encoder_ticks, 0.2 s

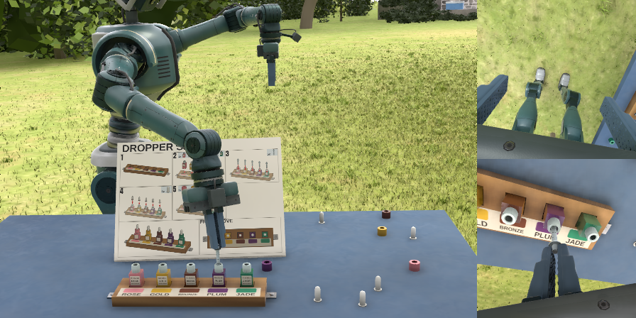R joints 50 81 -70 52 -91 58 -148, 361 -749 119, 13 -23 -97, 87 49 0, 6. L joints 108 23 -94 91 -73 92 -112, 461 62 351, 0 0 -100, 0 -100 0, 110. Torso joints 475. Base. Camera 520 -1946 612, -9 96 -25, 100 8 -4
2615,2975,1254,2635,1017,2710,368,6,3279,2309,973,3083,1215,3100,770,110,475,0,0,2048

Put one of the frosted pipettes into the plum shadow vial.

2610,2970,1252,2629,1020,2702,367,0,3279,2309,973,3083,1215,3100,770,110,475,0,0,2048
